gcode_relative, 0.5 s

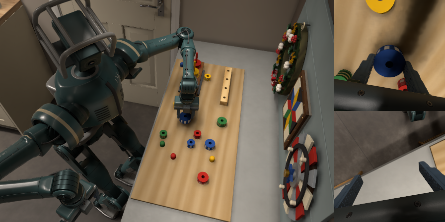R 292 -389 239, 0 0 -100, 0 100 0, 110. L 350 239 64, -1 0 -100, 91 42 0, 55. Base. Camera 660 -532 1121, -30 56 -78, 88 48 0

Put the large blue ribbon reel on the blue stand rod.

T2 G91 G1 X-27.4 Y79.4 Z84.4 A0.0 B0.0 C0.0 S45.6
